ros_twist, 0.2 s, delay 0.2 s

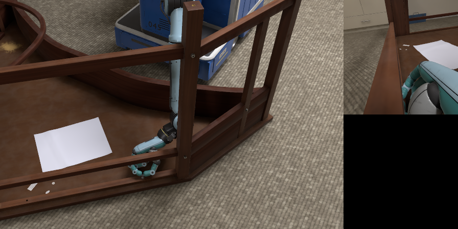R 972 313 49, 59 25 -76, 39 -92 0, 0, tips 20 43 128, 22 65 130, 8 54 74, -12 51 67, -26 50 61. Camera 1666 824 1287, -60 -34 -72, -51 86 2

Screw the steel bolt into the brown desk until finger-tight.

twist: {linear: {x: 0.008, y: 0.001, z: -0.001}, angular: {x: 0.00, y: 0.00, z: 1.02}}
gripper: {position: 0.000}
thumb: {thumb_x: 0.000, thumb_y: -0.015, thumb_z: 0.005}
index: {index_x: 0.000, index_y: 0.015, index_z: 0.005}
middle: {middle_x: 0.000, middle_y: 0.000, middle_z: 0.000}
ring: {ring_x: 0.000, ring_y: 0.000, ring_z: 0.000}
little: {little_x: 0.000, little_y: 0.000, little_z: 0.000}
